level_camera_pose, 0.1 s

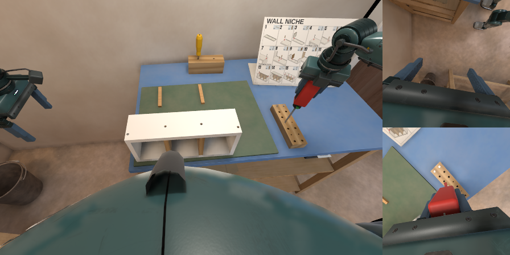R 393 405 446, 8 98 18, 91 0 -41, 42. L -444 393 311, 1 100 1, 9 1 -100, 110. Base. Head -6 54. Camera 1402, 0 81 59, 100 0 0
R598601361508598518591500459042 L389598328501600501509501400110 B500500500 E500500

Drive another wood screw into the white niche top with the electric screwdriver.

R598601361508598518591500458032
